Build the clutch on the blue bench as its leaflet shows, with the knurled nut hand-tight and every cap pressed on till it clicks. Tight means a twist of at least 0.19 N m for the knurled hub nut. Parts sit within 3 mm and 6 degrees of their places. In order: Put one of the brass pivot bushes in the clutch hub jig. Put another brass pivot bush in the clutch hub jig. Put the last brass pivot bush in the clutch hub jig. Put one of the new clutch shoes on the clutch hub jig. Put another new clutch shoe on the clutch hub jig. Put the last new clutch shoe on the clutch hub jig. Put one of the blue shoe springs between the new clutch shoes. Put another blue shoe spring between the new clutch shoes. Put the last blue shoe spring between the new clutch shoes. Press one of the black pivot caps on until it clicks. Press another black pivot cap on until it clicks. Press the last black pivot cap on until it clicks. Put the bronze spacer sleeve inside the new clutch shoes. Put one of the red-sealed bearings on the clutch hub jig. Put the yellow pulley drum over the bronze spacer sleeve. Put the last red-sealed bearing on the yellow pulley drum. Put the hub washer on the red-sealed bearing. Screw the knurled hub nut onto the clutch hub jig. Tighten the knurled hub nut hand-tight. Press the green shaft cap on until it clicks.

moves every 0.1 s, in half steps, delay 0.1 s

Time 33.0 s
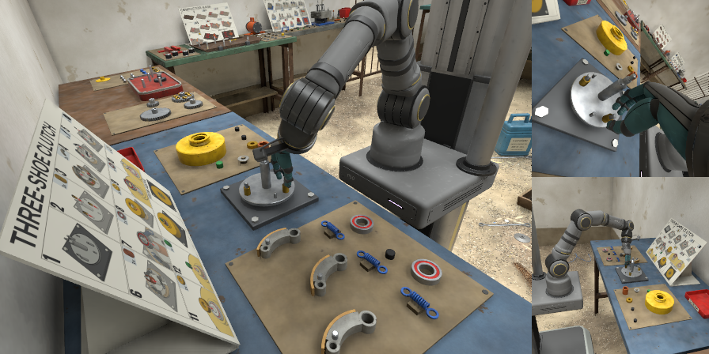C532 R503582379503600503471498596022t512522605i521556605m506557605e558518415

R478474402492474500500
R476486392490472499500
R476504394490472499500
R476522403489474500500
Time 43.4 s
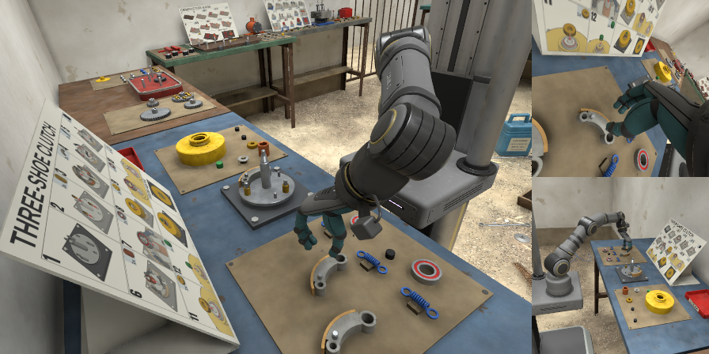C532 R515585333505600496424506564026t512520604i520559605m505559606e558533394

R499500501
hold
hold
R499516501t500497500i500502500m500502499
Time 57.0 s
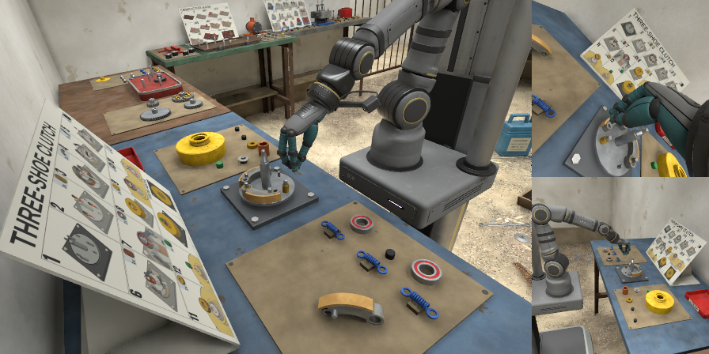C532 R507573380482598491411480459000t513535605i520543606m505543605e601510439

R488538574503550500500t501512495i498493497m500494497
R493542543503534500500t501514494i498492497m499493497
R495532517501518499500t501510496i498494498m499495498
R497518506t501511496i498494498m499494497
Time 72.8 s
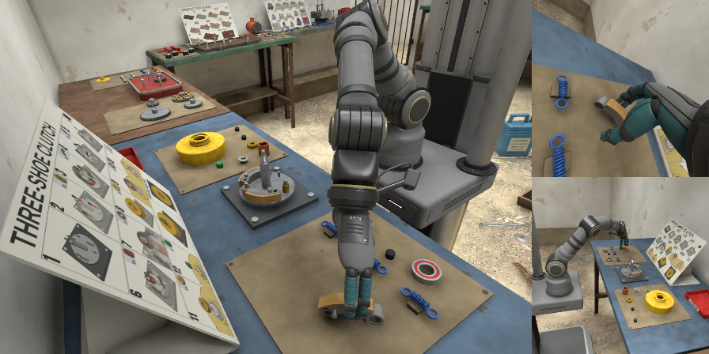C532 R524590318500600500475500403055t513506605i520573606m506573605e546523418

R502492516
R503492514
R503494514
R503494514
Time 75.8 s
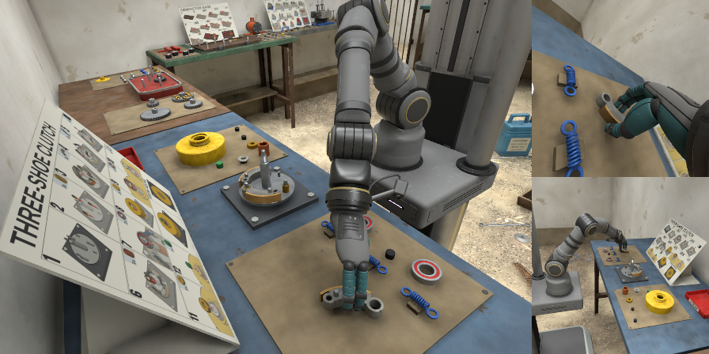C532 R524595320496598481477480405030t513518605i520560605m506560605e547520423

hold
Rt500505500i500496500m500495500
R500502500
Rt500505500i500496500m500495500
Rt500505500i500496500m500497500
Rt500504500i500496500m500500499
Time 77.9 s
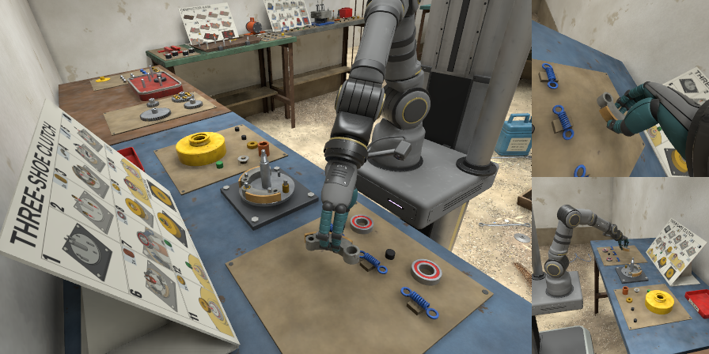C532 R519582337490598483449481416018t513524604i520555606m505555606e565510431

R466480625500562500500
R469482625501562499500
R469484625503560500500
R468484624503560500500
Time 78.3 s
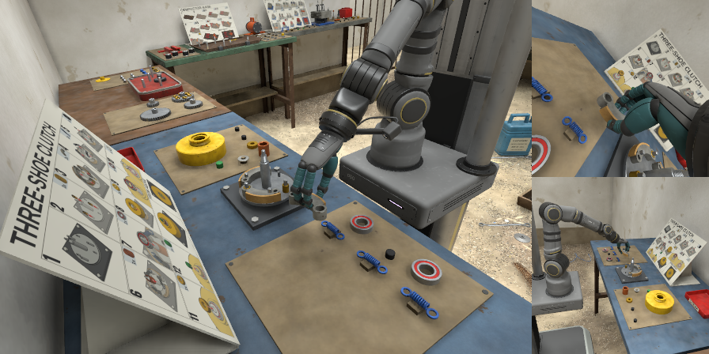C532 R514579359485598488422481440018t513524604i520555606m505555606e586507435

R468486624500558500500
R466490622500554500500
R471500608500544500500
R477512583503534500500
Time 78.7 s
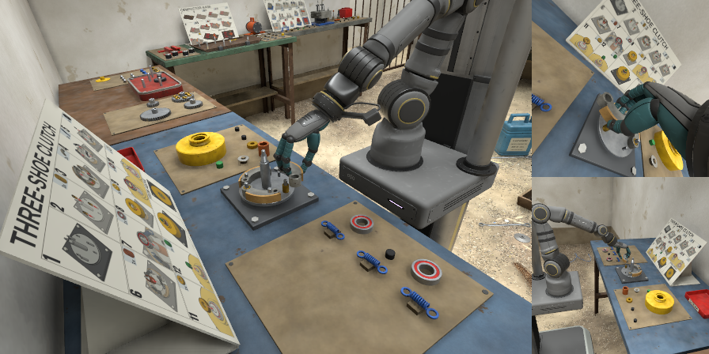C532 R508577381482598493407481470018t513524604i520555606m505555606e600510436

R486516553503522500500
R492514526
hold
hold
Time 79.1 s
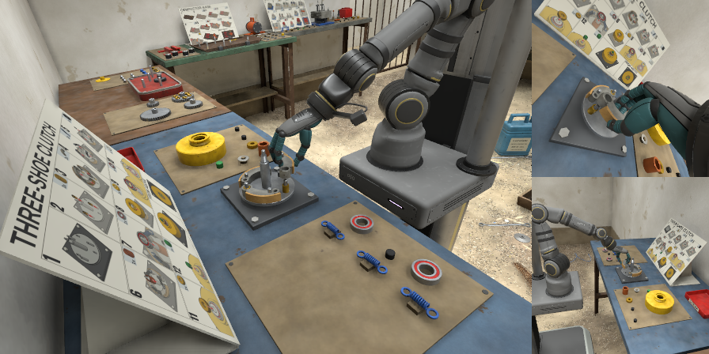C532 R506580390481598496404481482018t513524604i520555606m505555606e604511434

Rt500512496i500494498
hold
hold
R496506499504498496500
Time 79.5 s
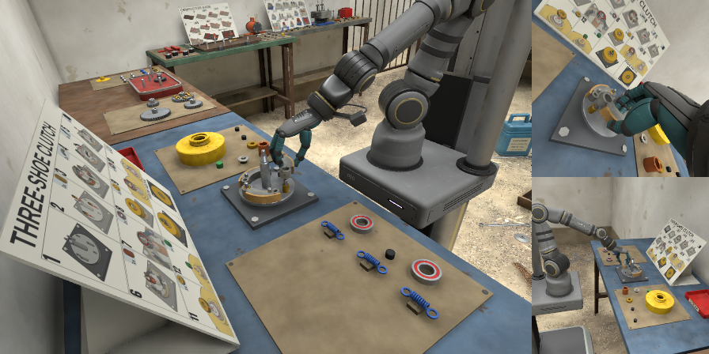C532 R506580390481598497404481482018t512524604i520555605m505555606e604511433

R496512499508496494500e484496490
R496518499
R497520500
R499520501
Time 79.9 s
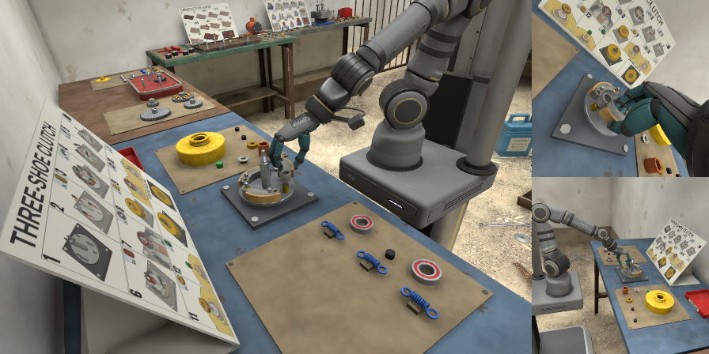C532 R505583390484599500403484479018t512524604i520555605m505555606e602511432

R499518501
R500516500
R499516499
R497518500
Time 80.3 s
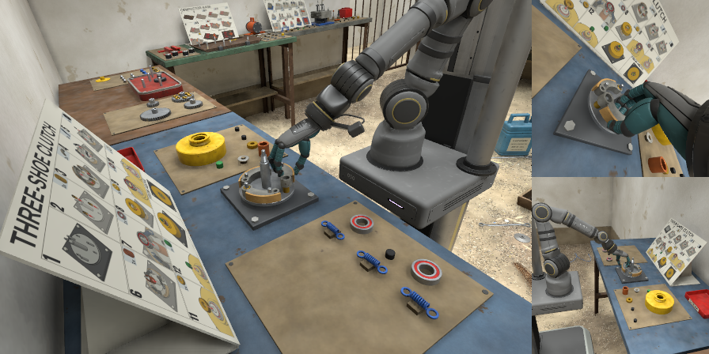C532 R505586390483599500403484479018t512524604i520555605m505555605e601511430

R497518500
hold
R497506500
hold
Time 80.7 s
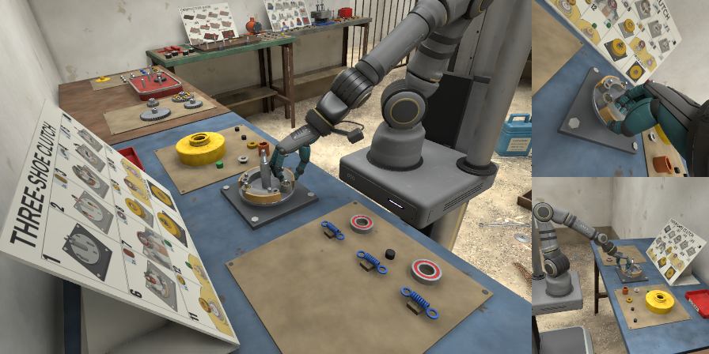C532 R505589390483599500403484479018t512523604i520555605m505555605e600511429

hold
hold
R497502500t500507498i499498499m500497499
Rt500501500i500500501m500499500
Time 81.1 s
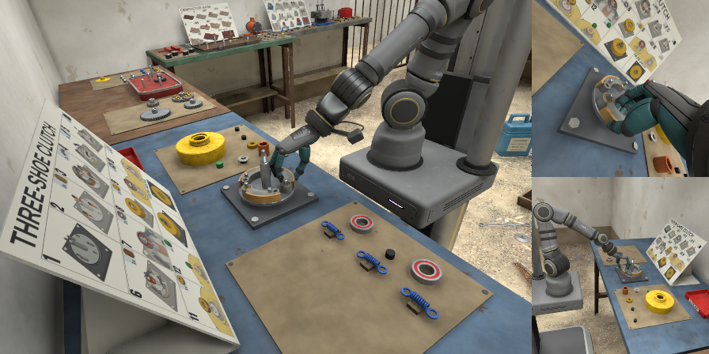C532 R505589390483599500404484479019t512523604i520555605m505555605e600511428

Rt500499500i500501500m500501500
R497498500t500498500i500502500m500502500
R499494499m500503500
R499488499
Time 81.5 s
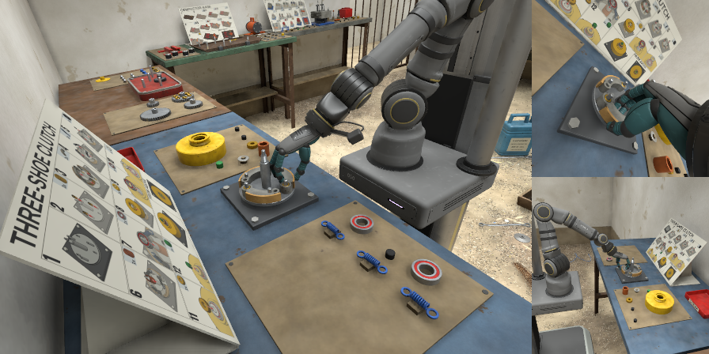C532 R505589390483599500404484479022t512521604i520556605m505555606e600511428

R500468494500498497500
R505450486
R522452454500494497500m500503500
R538464423501492496500m500503500
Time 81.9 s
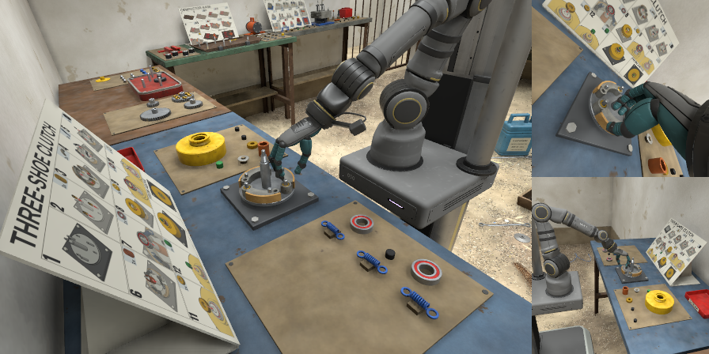C532 R506583388484599499404484479024t512521604i520557605m505557606e601511431

R550480401501488493500
R555488393500486492500i500501500m500500499
R557494391500486492500t501500500
R558496390500486492500m500499500
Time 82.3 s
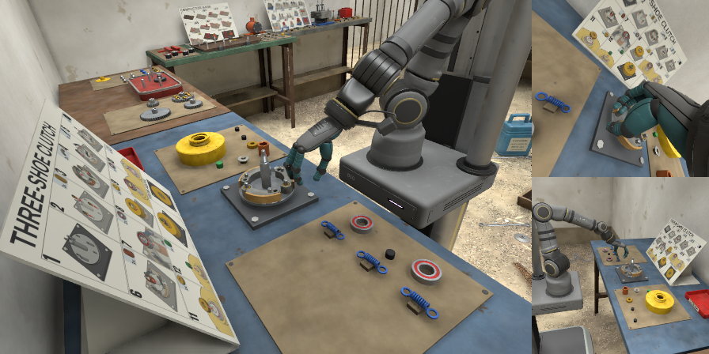C532 R517579369488599499405489471024t512521604i520558605m505558605e600511430

R558498390500484492500
R557498391500484492500
R555496390500484492500e478506457
R555496390498484493500e494516442
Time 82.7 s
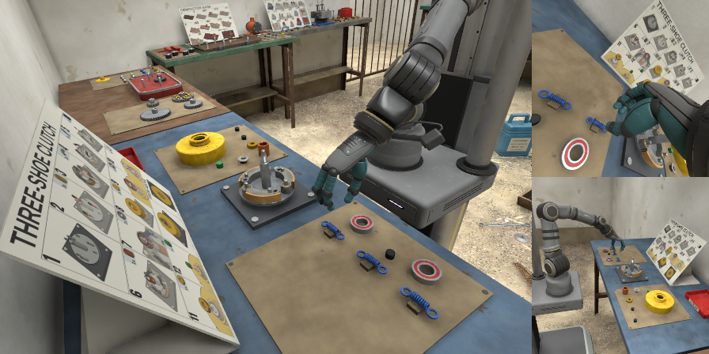C532 R526579351493600499407493463024t513521604i520558605m505558605e596510427

R557498388501484493500
R558500390501484493500
R557504391501486493500
R556510398501486493500
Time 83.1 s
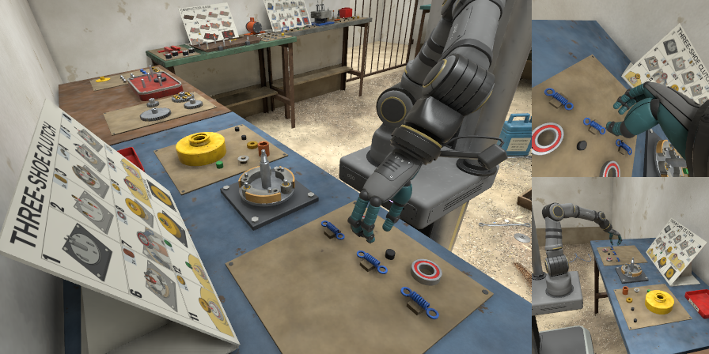C532 R536579332497600500411497455024t513521604i520558605m505558605e596514415

R545520418500490494500
R531524441498492496500
R515520470
R504512487
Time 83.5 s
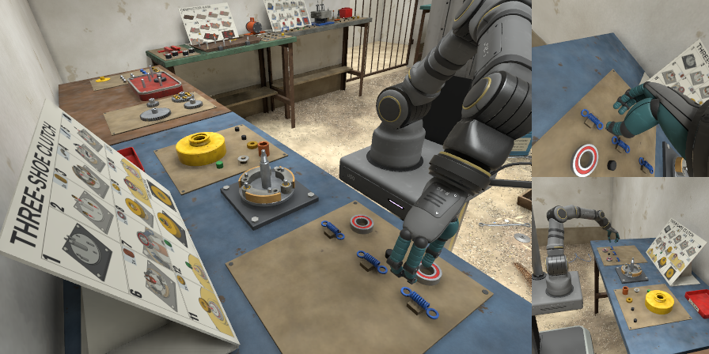C532 R544582317500600500414500450024t513521604i520558605m505558605e598521403

hold
hold
hold
R503520500t500502500i500498500m500498500
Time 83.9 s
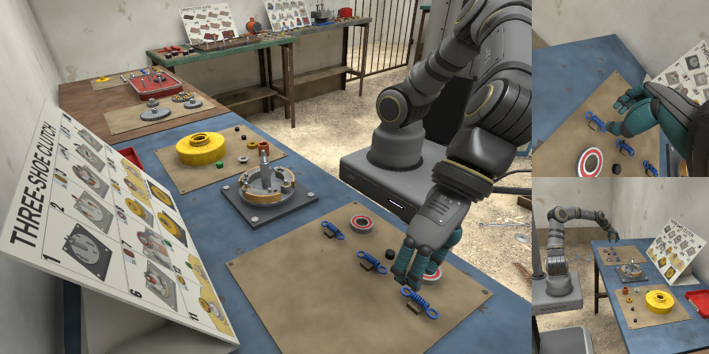C532 R544583317500600500414500450024t513521604i520558605m505558605e598522403

R506538497t500503500i500499500
R506552497t500501500i500499500e504510487
R500550500t500503499i500499499m500498499
R499540501t500499500i500499500m501500500
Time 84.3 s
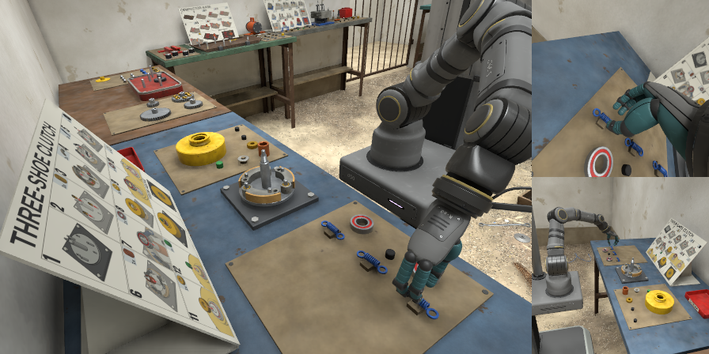C532 R545591316500600500414500449020t513523604i520557605m505556605e599523401

R499528501t500499500
hold
hold
hold
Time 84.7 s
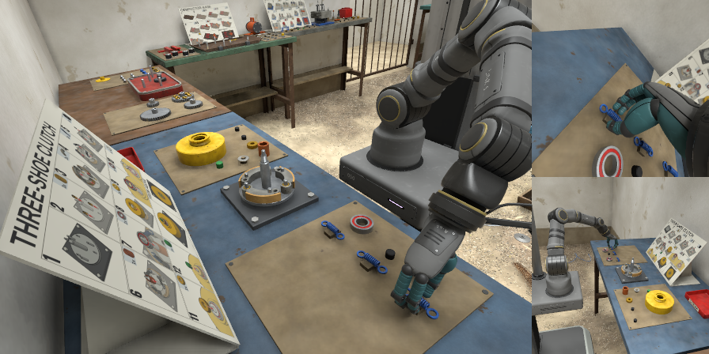C532 R546594316500600500414500450021t513522604i520556605m506556605e599524400

hold
Rt500504500i500496500m499495500
R499500501
Ri500495500m500494500
Rt500503500i500495500m500499499
Rt500503500i500495500m500500499
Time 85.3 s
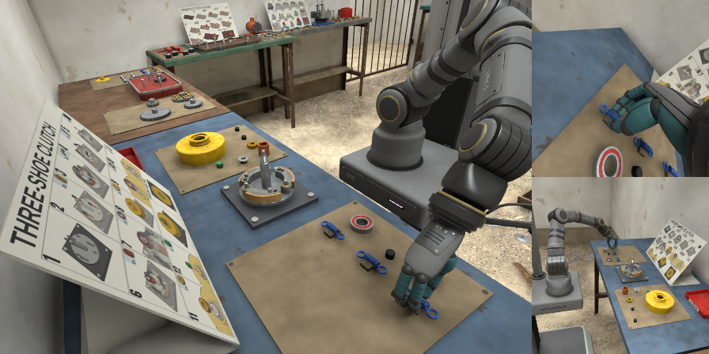C532 R545594316500600500414500449014t513526604i520552605m506553606e599524400

Rt500503500i501500500
Rt500503501i500500499
Rt500504500
Rt500504500
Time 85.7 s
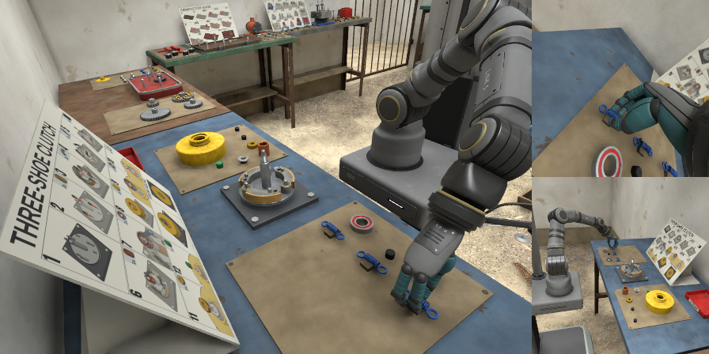C532 R546594316500600500414500450011t513529605i520551605m505553605e599524400

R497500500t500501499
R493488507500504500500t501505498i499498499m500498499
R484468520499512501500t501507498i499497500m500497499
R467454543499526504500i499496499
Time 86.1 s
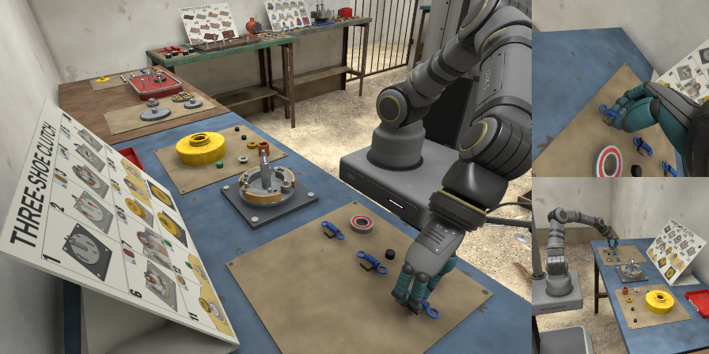C532 R545593317500600500413500451009t513531604i520551605m505553605e599524401

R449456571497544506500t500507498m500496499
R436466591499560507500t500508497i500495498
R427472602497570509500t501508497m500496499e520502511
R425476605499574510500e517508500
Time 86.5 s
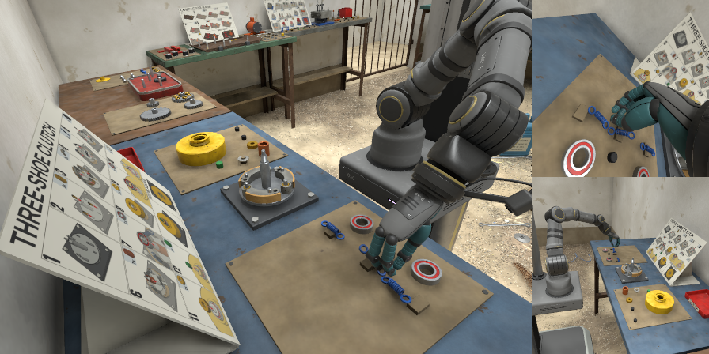C532 R538587327497600499404497471000t513536603i519548604m505550604e602522404

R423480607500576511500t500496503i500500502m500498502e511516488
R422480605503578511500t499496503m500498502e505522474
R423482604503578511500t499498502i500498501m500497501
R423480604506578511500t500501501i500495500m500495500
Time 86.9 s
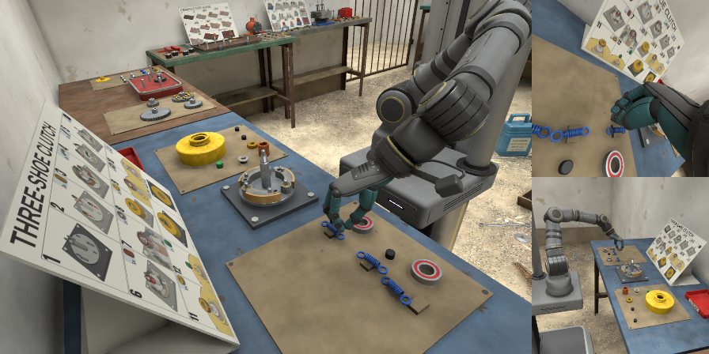C532 R524583346491600501402491517000t513536604i520548605m505548605e604524403

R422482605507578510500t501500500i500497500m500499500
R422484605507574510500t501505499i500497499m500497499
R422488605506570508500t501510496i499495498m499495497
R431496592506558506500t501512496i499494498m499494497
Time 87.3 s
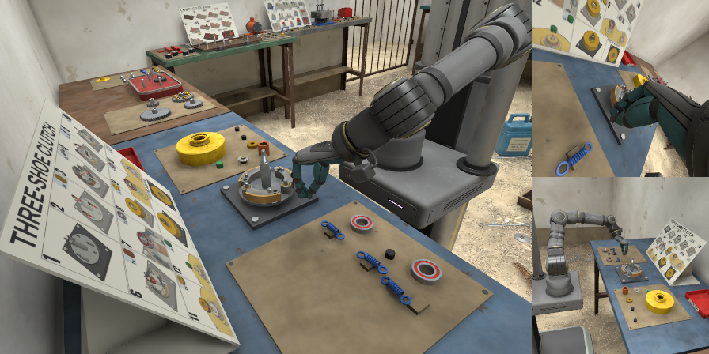C532 R510580364487599510421484559000t513536605i520544606m505545606e600529395

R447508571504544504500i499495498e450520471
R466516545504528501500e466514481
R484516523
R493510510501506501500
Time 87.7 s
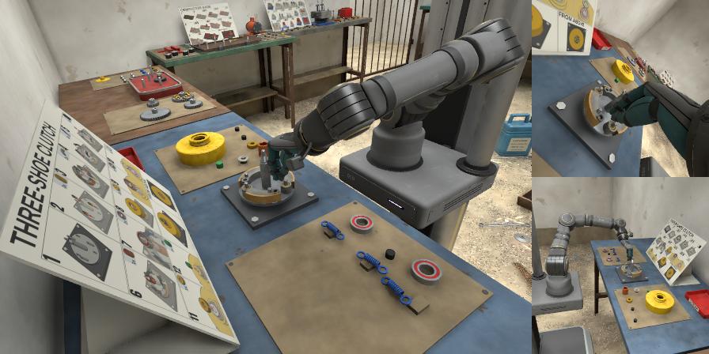C532 R501580378488598516442480579000t513539604i520544605m505543605e591533390

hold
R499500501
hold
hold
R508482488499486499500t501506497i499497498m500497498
